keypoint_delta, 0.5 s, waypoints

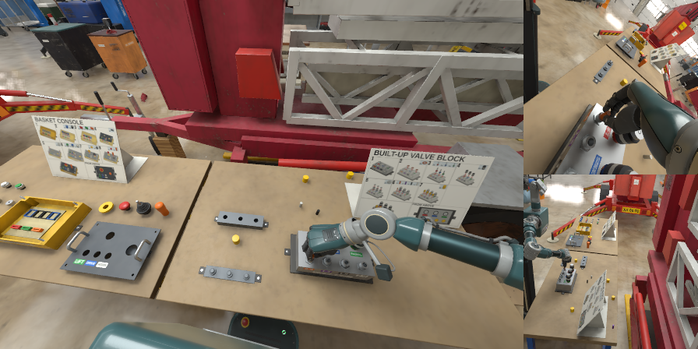R 159 576 168, -8 100 -3, -100 -8 3, 0, tips 15 38 124, 24 56 126, 6 50 125, -10 43 56, -22 42 51. Base. Camera 697, 0 76 66, 100 0 0

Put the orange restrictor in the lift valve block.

R501513501495500500504501499t502511496i497490496m500500500r500500500l500500500 B500500500
